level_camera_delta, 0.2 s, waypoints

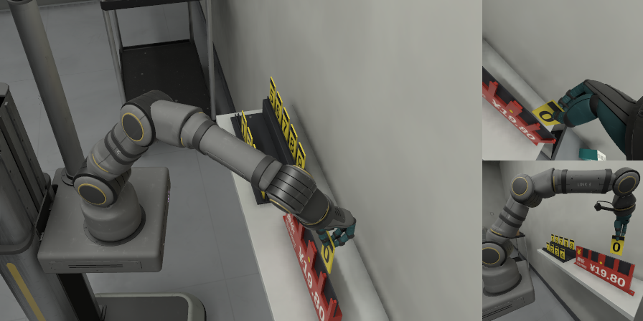R 170 820 584, -5 100 -1, 97 5 25, 0, tips 13 31 104, 17 44 103, 4 44 103. Base. Camera 1057, 0 72 70, 100 0 0

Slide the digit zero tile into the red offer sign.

R511507460500500499500t499506498i500497498m500497498 B500500500
